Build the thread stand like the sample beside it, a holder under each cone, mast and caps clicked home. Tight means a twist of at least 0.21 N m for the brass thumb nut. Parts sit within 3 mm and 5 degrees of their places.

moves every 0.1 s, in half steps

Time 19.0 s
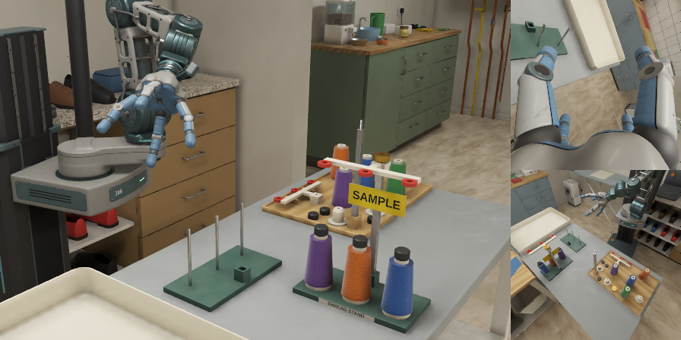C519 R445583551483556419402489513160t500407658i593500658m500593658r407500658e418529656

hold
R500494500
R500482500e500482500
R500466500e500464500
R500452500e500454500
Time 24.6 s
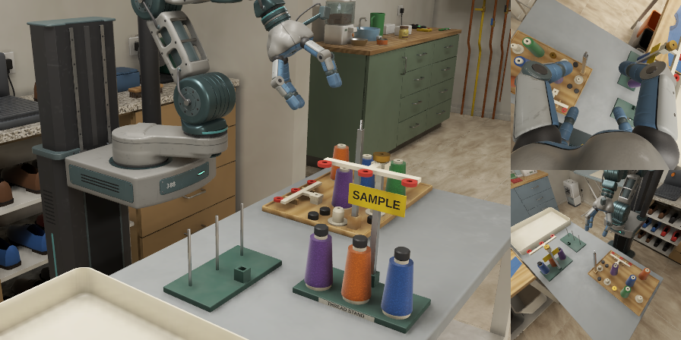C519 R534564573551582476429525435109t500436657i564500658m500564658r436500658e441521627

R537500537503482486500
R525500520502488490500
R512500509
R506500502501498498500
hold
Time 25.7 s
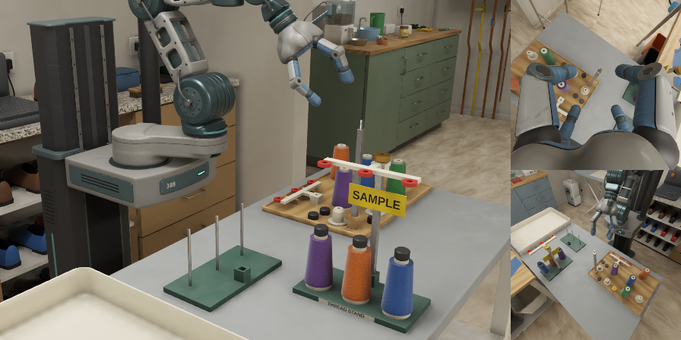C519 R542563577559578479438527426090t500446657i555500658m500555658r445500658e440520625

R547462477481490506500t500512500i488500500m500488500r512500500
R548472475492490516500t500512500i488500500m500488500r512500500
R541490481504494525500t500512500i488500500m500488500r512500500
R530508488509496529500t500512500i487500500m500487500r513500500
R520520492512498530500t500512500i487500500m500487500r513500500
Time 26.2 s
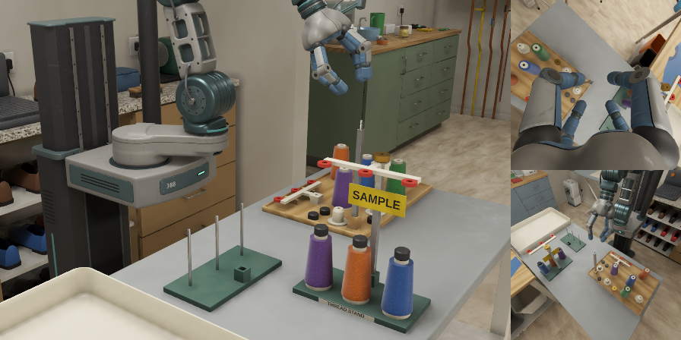C519 R552558573549584479440515421058t500462657i540500658m500540658r460500658e457512617

R515524493514498533500t500505499i492500498m500492498r508500498
R518526492514498533500t500519492i471500487m500471487r529500487
R518526492514498533500t500506498i490500497m500490497r510500497
R517526494514498531500t500517492i475500487m500475487r525500487
R515524493512498530500t500498502i503500503m500503503r497500503
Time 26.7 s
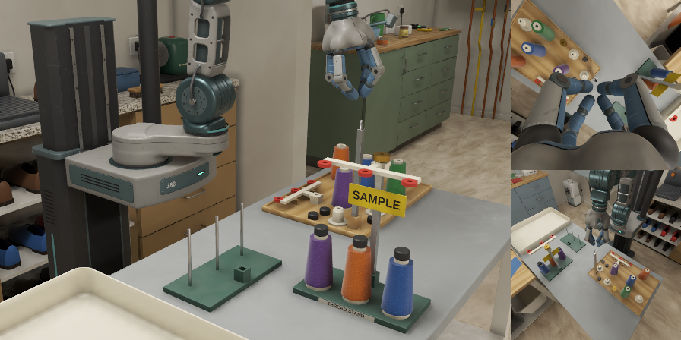C519 R556565571519598492439506421014t500481653i514500651m500514651r486500651e478510606

R514522492511500528500t500491504i513500506m500513506r487500506
R512518496509498522500t500488506m500516508
R508514495507498515500i511500505r489500505
R505508498505500510500
Re517506500
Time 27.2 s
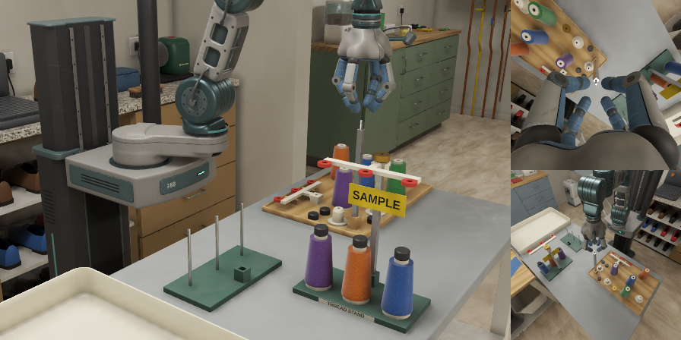C519 R558570570501600500439500421034t500473657i527500657m500527657r473500657e492514599

hold
hold
R501500498500500500500
hold
R500500500
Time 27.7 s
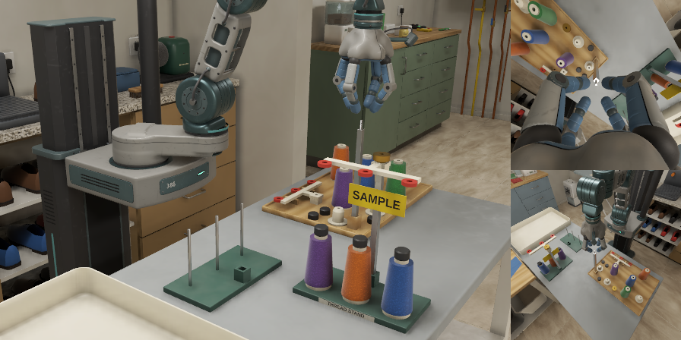C519 R558570570500600500439500421035t500473657i527500658m500527657r473500658e493514599

R498504499
R498522499
R500544500
R500566500
R501578498
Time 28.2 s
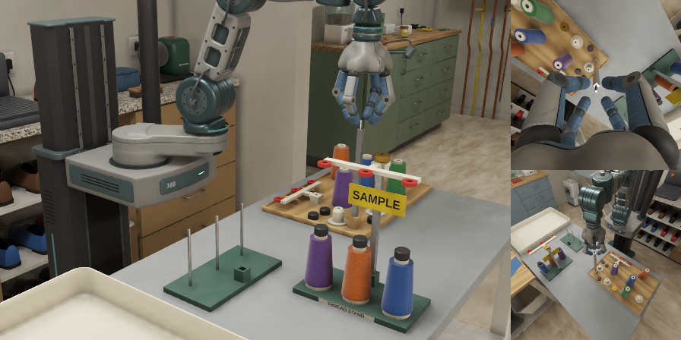C519 R558576570500600500439500421035t500473657i527500658m500527657r473500658e492514600

R501582498500502500500
R500578500
R500564500
R500546500
R500526500
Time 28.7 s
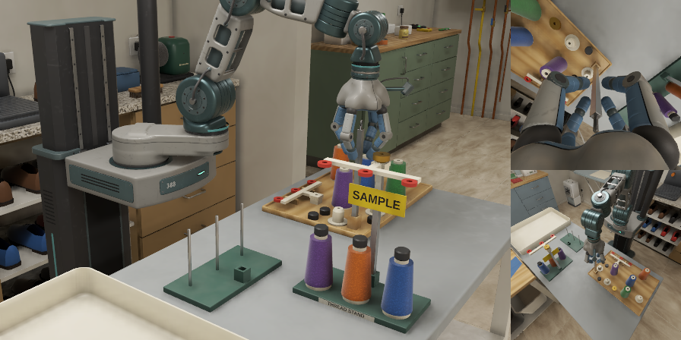C519 R558596570500600500438500421035t500473657i527500658m500527658r473500658e495515600

R500512500
hold
hold
hold
R498500499t500504500i495500500m500495500r505500500
hold
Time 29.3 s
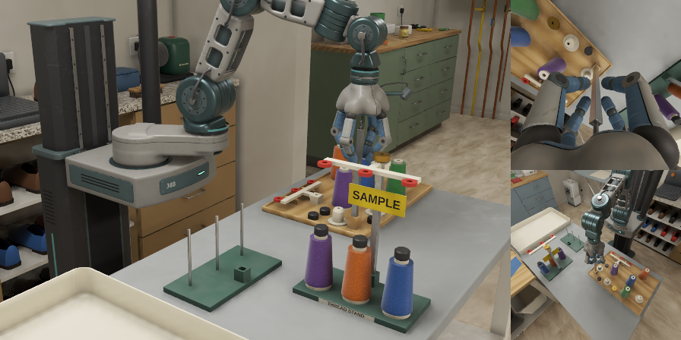C519 R558599570500600500438500421031t500475657i525500658m500525658r475500658e495515600

Rt500504500i494500500m500495500r506500500
Rt500504500i494500500m500495500r506500500
Rt500504500i495500500m500495500r505500500
Rt500504500i494500500m500495500r506500500
Rt500504500i494500500m500495500r506500500
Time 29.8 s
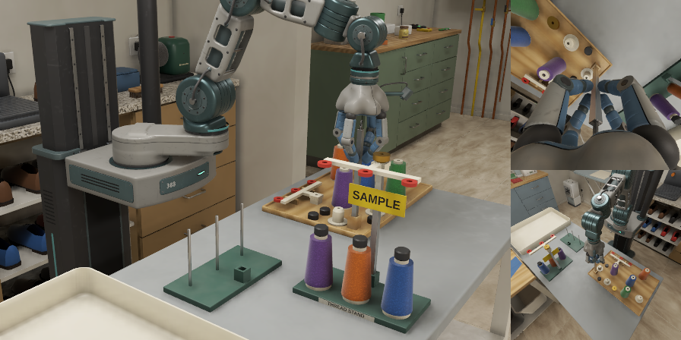C519 R558599570500600500438500421018t500481657i517500658m500518658r483500658e495515600

Rt500504500i494500500m500495500r506500500
Rt500504500i494500500m500495500r506500500
Rt500505501i499500500m500495500r501500500
Rt500505500m500494500
Rt500507496i485500492m500487493r515500492
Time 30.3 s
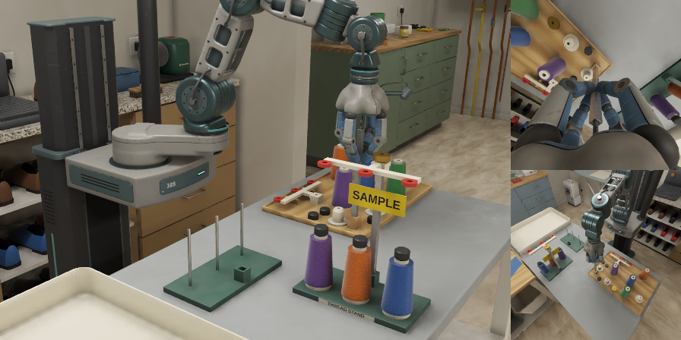C519 R558598570500600500438500421009t500486659i515500659m500513659r485500659e495515600

Rt500523483i461500471m500464472r539500471
Rt500536469i447500446m500450446r553500446
Rt500538465i445500436m500448438r554500436
Rt500537467i446500437r554500437
Rm500449439
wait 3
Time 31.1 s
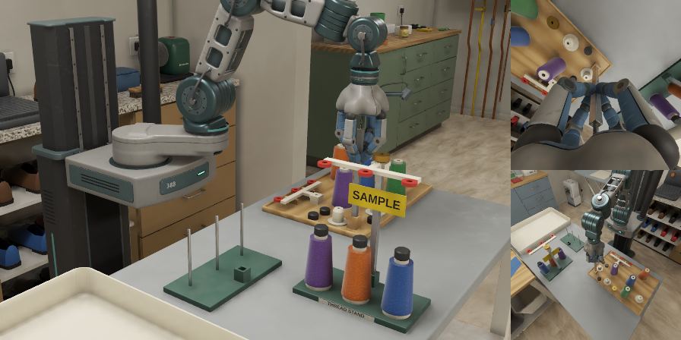C519 R558599570500600500438500421004t500488656i512500657m500511657r488500657e495515600

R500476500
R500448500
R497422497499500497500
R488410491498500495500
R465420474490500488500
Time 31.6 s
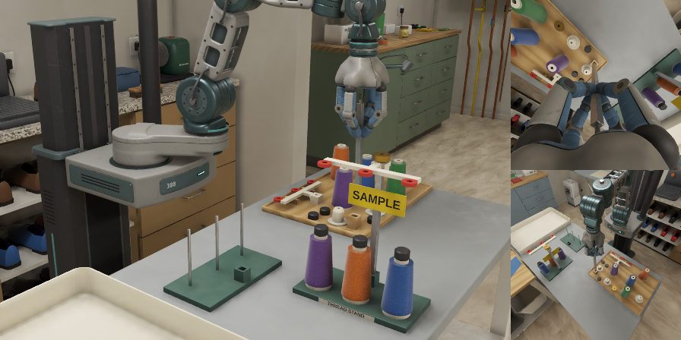C519 R557584569502600499438500421004t500488655i512500657m500511657r488500657e491514601

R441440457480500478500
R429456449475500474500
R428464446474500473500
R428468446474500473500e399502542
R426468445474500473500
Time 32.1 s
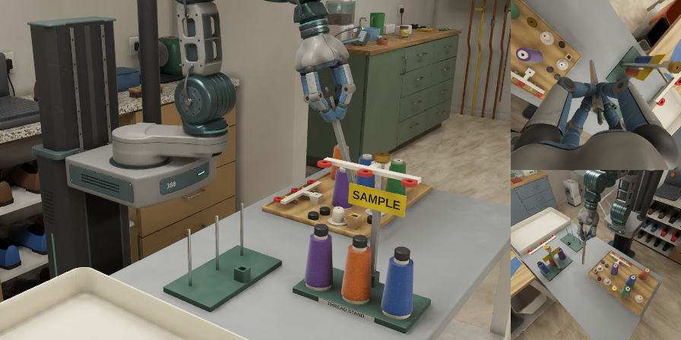C519 R539571554527593476438498421001t500491653i511500657m500511657r489500657e466510611

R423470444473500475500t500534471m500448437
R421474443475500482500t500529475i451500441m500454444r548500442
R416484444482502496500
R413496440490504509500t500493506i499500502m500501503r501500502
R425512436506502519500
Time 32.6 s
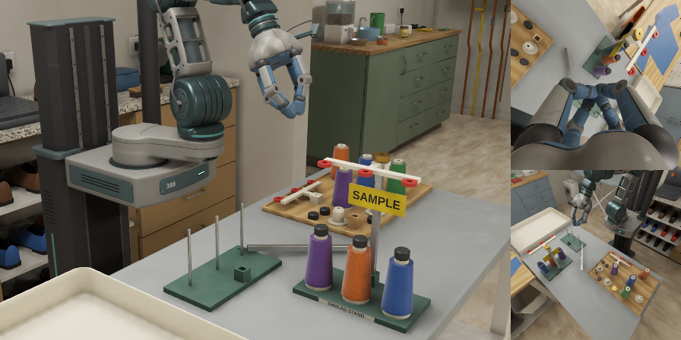C519 R518567538533586461437489423000t500492653i511500658m500510657r489500658e451516620

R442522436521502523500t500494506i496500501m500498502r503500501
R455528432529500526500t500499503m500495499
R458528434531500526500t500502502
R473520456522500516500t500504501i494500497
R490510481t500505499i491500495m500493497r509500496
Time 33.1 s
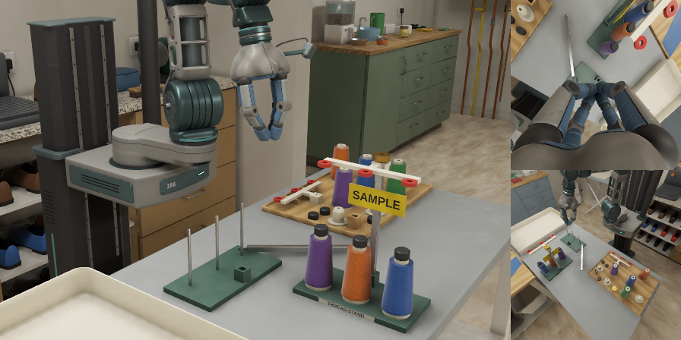C519 R507573524515597482439495421001t500491658i512500661m500511659r488500660e461511599

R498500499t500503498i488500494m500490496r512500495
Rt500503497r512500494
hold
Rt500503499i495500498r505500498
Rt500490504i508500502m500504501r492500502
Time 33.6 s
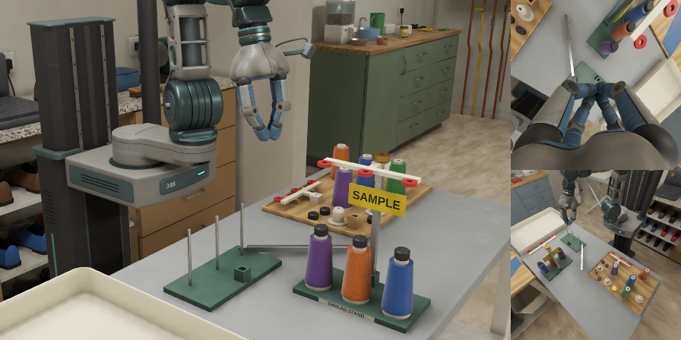C519 R507573524516597481439494421000t500490658i512500661m500510660r488500661e461511599

Rt500465509i543500506m500530507r457500506
Rt500434505i583500496m500562505r417500496
Rt500432498i593500482m500568500r407500482
Rt500458494i570500476m500558491r430500476
Rt500477493i537500479r466500483
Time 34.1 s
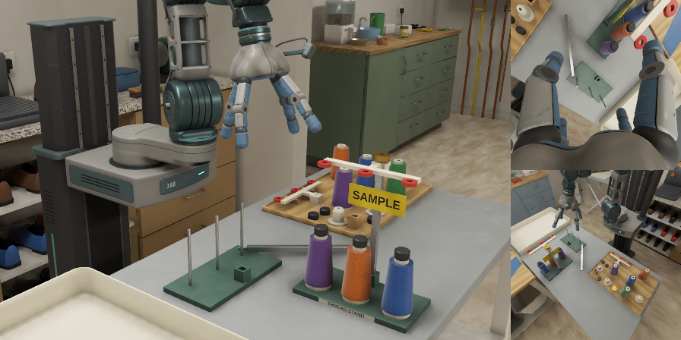C519 R507573524516597481439494421149t500415661i610500649m500583662r390500649e461511599

Rt500490496i519500486m500517494r486500490
Rt500493497i510500492r489500491
R500502500500498500500t500503499i506500495m500496499
R502514507501492503500t500511500m500489500
R503530514500484506500t500511500i501500499m500489500
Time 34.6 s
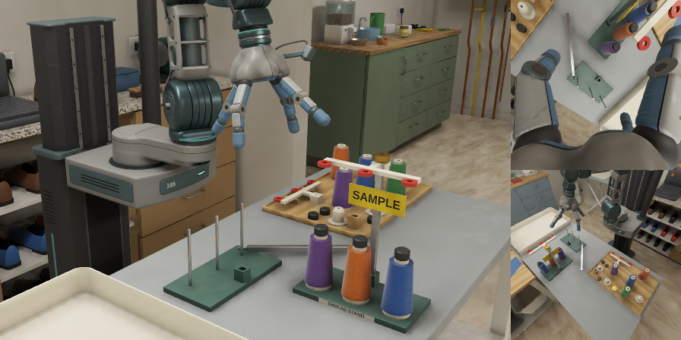C519 R507575525515597482442494419151t500415658i624500638m500585658r377500639e461511599

R507548522498476510500t500511499m500489499
R507560526500470513500t500510499m500489499
R507568528500466513500t500511500m500489500
R507570528500466511500t500512500m500488500
R507568526502466511500t500512500m500487500
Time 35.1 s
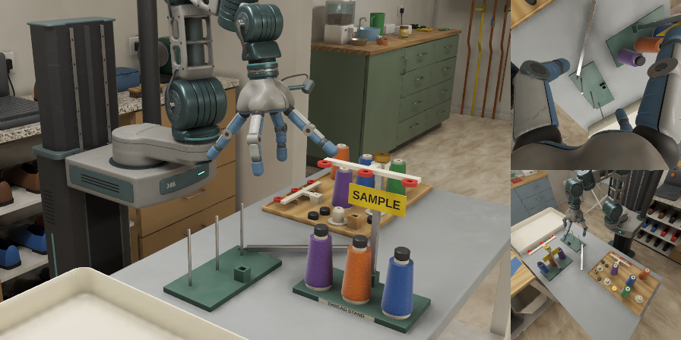C519 R509590531510598485465489407121t500431658i624500638m500571658r376500638e462510599

R507566522502468511500t500512500m500488500
R506564519500468511500t500512500m500488500
R505562517500468511500t500512500m500488500
R505560515503468510500t500512500m500488500
R504558512504472508500t500512500m500488500
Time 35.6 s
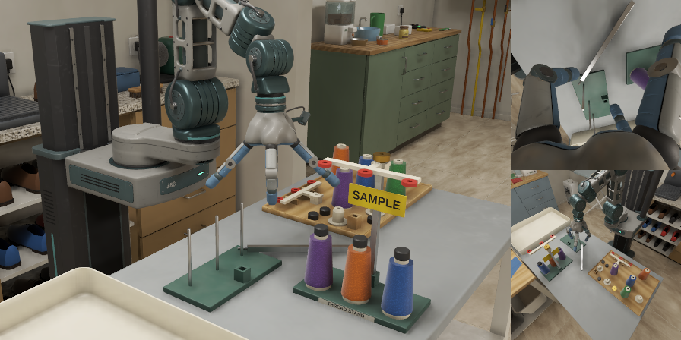C519 R510607536504599489496489401084t500450658i624500638m500553658r376500638e467510594

R503548510502476507500t500512500m500488500
R502536507500482504500t500512500m500488500
R500522504501488503500t500512500m500488500
R499510502t500512500m500488500
Rt500512500m500488500
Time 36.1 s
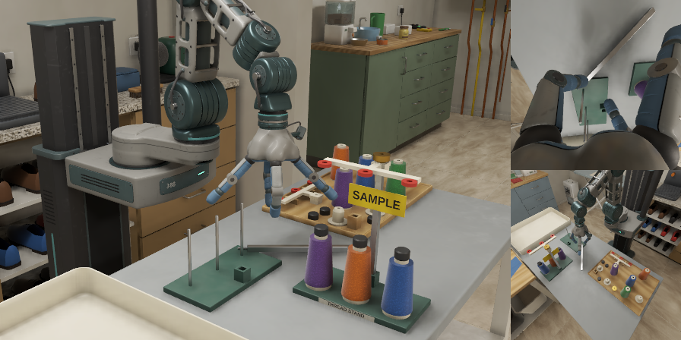C519 R510616538501600490511490401044t500470658i624500638m500534658r376500638e470510589

R500500500500500500500t500505500m500488500
Rt500506500m500494500
Rm500494500
Rt500505498m500493497
R500506500t500501500m500498500
